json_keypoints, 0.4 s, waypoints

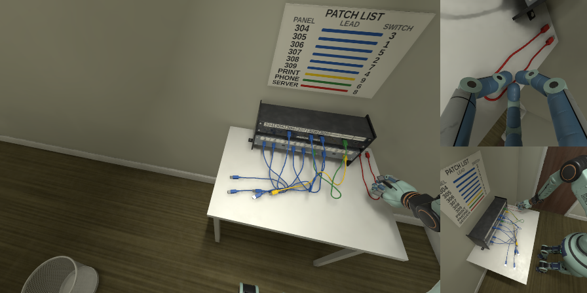R 521 -317 70, 72 1 -70, 35 -87 35, 6, tips 0 -11 147, 10 6 147, -10 6 146. Base. Camera 47 226 758, 61 13 -79, 21 -98 0
{"arm": {"points": [434.9, -317.4, 153.2, 516.3, -305.2, 64.9, 525.5, -328.3, 74.2], "thumb": [0.0, -11.0, 146.7], "index": [9.8, 5.6, 146.9], "middle": [-9.9, 5.9, 146.3]}, "base": [0.0, 0.0, 0.000]}

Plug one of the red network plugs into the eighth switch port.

{"arm": {"points": [434.8, -332.4, 108.5, 518.8, -319.7, 22.7, 527.6, -343.1, 32.0], "thumb": [0.0, -10.3, 147.5], "index": [9.3, 5.9, 146.8], "middle": [-9.7, 5.9, 147.0]}, "base": [-0.1, 0.1, 0.000]}
